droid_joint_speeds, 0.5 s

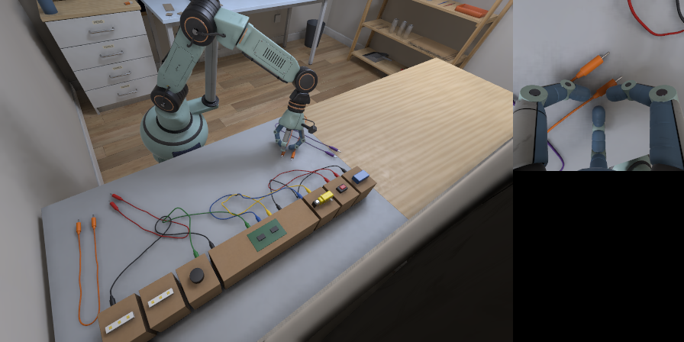R joints -44 17 92 147 -68 -7, 441 266 11, 21 -29 -93, -43 -88 18, 24, tips 0 -20 132, 17 10 132, -17 10 133. Torso joints 25. Base. Camera 885 -189 636, -50 38 -78, 54 84 6

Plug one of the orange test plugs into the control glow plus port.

[0.02, 0.02, 0.02, -0.01, 0.04, 0.01, 0.83, 0.000, 0.000, 0.002, 0.000, 0.000, 0.000, 0.000, 0.000, 0.000, 0.000, 0.000, 0.000, 0.000]
